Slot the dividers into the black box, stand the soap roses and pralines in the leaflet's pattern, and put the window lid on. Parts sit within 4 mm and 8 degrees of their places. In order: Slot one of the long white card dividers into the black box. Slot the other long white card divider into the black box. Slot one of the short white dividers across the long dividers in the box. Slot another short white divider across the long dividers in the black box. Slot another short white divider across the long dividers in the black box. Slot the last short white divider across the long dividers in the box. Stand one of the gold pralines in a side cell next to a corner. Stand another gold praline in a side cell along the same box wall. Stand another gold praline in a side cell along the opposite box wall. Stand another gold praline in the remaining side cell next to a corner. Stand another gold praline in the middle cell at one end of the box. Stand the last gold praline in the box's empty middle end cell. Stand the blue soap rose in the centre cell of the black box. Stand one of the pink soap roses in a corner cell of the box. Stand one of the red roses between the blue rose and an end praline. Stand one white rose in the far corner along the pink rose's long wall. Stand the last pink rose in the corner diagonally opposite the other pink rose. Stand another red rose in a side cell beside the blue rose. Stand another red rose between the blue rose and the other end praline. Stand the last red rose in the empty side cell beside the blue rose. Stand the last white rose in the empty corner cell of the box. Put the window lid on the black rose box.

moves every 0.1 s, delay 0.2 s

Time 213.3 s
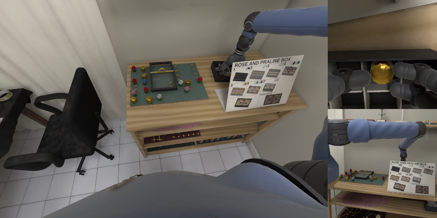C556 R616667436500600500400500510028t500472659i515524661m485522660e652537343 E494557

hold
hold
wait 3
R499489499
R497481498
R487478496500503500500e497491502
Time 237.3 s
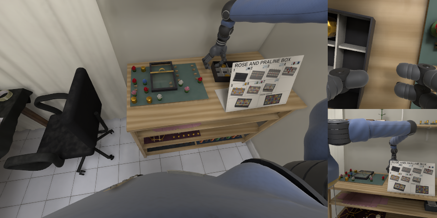C556 R584659447500600501401501489036t500469659i515528660m485528660e634533358 E494557

R451499472499502501500
R451498472499502501500
R452499471499503501500
R452498472500503501500e484503510
R452499471500502500500e480501512
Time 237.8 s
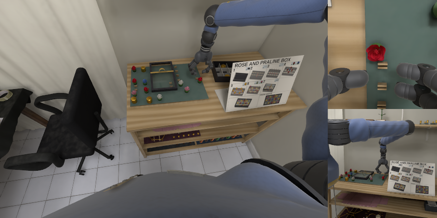C556 R558659432501600500400501494036t500469659i515528660m485528660e629533361 E494557

R452498471499502500500e478504513
R452499472499503501500e477507513
R452499471500503501500e475506513
R453498471500503500500e474504513
R452498472e470502514
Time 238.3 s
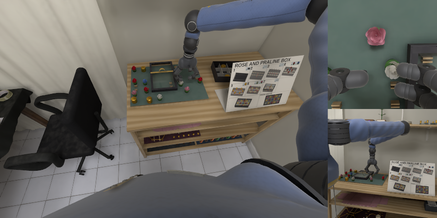C556 R531659417500600500400500499036t500469659i515528660m485528660e619534368 E494557

R451499472499502501500e464490514
R452499472499503501500e462488513
R452498472500503500500e464497512
R453499471500502500500e463506512
R453499471500502500500e464506511
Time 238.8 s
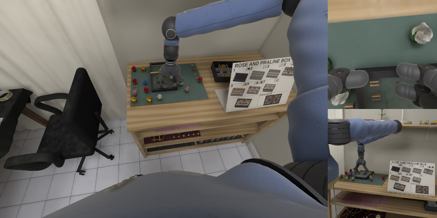C556 R505659402500600500400500505036t500470659i515528660m485528660e600531375 E494557

R454499473500502501500e463505509
R460499476
R468499481500501500500
R478501487
R487502492
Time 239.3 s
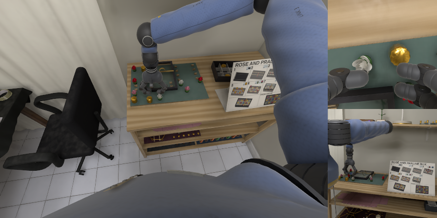C556 R481658387500600500400500508036t500470659i515528660m485528660e580532381 E494557

R494501496
hold
hold
hold
R500507499500503500500
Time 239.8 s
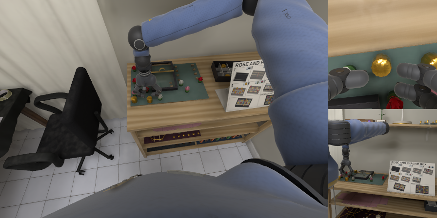C556 R474659384500600500400500509036t500470659i515528660m485528660e573534382 E494557

R500515500500505500500
R500518500500504500500
R500514499
R499508499
R499501499
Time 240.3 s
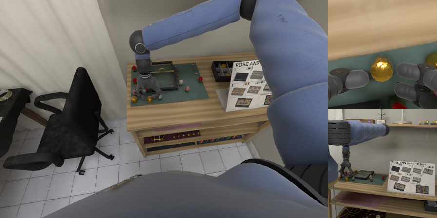C556 R474665384500600500401500514036t500470659i515528660m485528660e573538383 E494557

hold
hold
Rt500506500i500495500m500496500
Rt500507500m500495500
Ri500495500m500495500
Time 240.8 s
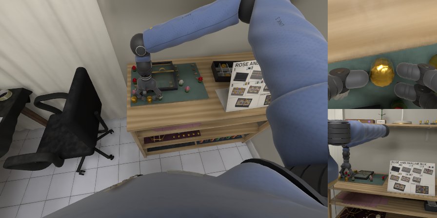C556 R475667384500600500401500514036t500470659i515528660m485528660e573540383 E494557

Ri500495500m500495500
Rt500499500i500498500m500495500
Rt500498499i500499499m500499499
Rt500500499i500498499m500499499
Rt500502498i500498498m500499498
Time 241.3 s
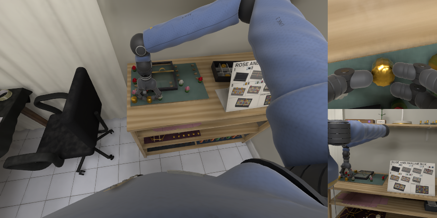C556 R475667384500600500401500514025t500475659i515523661m485522661e573540383 E494557

Ri500497499m500498499
Rm500498500
Rt500503499m500498500
Ri500497499
Rt500504499m500498499
R499498499i500496499m500497499
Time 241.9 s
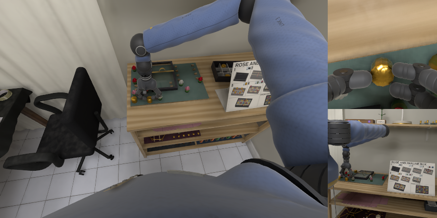C556 R475667384500600500401500514025t500474658i515522660m485521660e573540383 E494557

R499490499e503493500
R499479499e503486499
R500467500e507479498
R505463501e511475496
R522471510500499500500t500505498i500496498e519464492
